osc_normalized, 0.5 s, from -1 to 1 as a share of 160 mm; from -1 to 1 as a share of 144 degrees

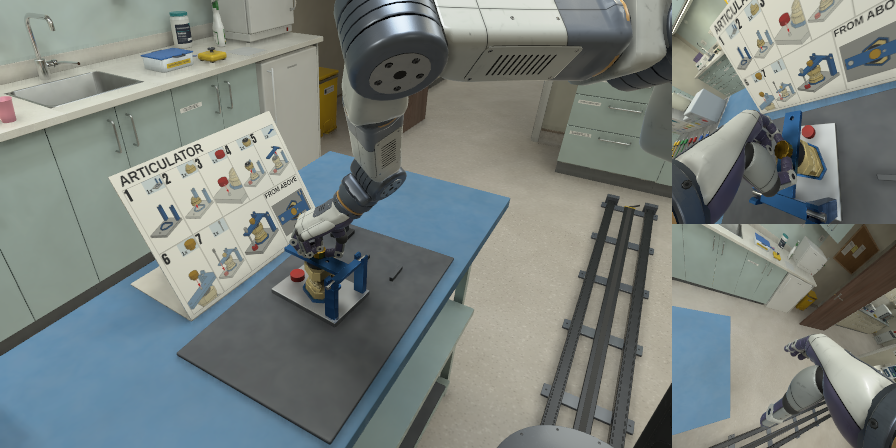R 582 2 538, 0 0 -100, 100 0 0, 96, tips 15 -12 123, 21 106 124, 4 106 125, -13 107 122, -28 104 102. L 348 556 100, 0 1 -100, -48 -88 -1, 11, tips 18 -29 106, 18 -64 107, 6 -45 63, -10 -42 56, -22 -41 51. Base. Camera -317 792 630, 78 -32 -54, -38 -92 0

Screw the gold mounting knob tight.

[0.000, 0.000, 0.000, 0.000, 0.000, 0.000, -1.00, 0.000, 0.000, 0.000, 0.000, 0.000, 0.000, 0.000, 0.000, 0.000, 0.000, 0.000, 0.000, 0.000, 0.000, 0.000, 0.008, -0.001, 0.001, -0.001, -0.001, -0.232, 1.00, 0.000, 0.000, 0.000, 0.000, 0.000, 0.000, 0.000, 0.000, 0.000, 0.000, 0.000, 0.000, 0.000, 0.000, 0.000, 0.000, 0.000, 0.000]
